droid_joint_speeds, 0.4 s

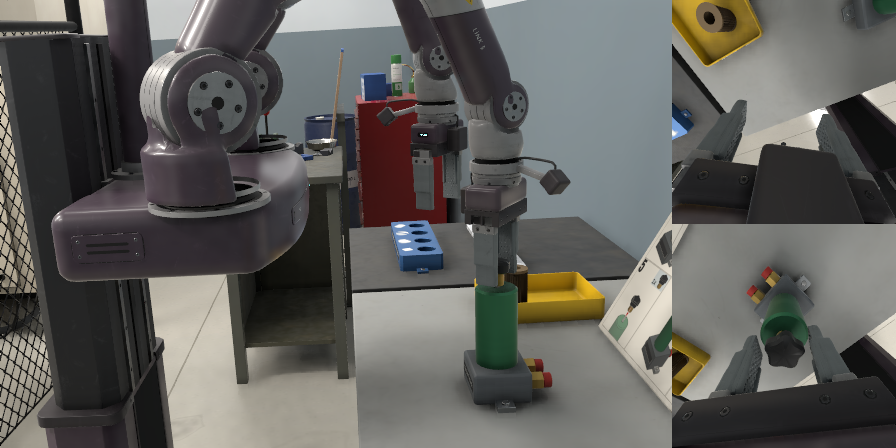R joints -29 31 29 92 0 28 -116, 406 3 180, 0 0 -100, -57 -82 0, 54. L joints 7 20 14 126 0 20 -42, 355 226 238, 0 0 -100, -57 -82 0, 82. Torso joints 870. Base. Camera 216 -947 496, -3 97 -24, 100 1 -6

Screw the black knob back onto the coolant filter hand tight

[-0.01, -0.01, 0.01, 0.01, 0.00, -0.02, -1.39, 0.43, 0.00, 0.00, 0.00, 0.00, 0.00, 0.00, 0.00, 0.13, 0.000, 0.000, 0.000, 0.000]
